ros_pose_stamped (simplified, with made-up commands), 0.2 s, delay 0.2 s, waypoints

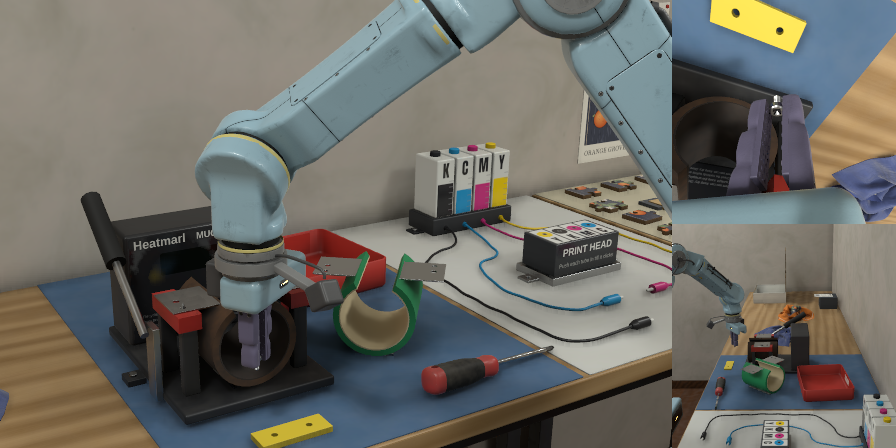R 352 422 93, 0 0 -100, -58 82 0, 10. Camera -409 760 497, 83 -47 -31, -49 -87 0
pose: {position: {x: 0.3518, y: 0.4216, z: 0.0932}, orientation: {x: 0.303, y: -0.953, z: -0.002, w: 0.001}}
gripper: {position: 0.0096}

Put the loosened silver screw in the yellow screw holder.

pose: {position: {x: 0.3343, y: 0.4143, z: 0.0445}, orientation: {x: 0.013, y: -1.000, z: -0.003, w: -0.001}}
gripper: {position: 0.0000}
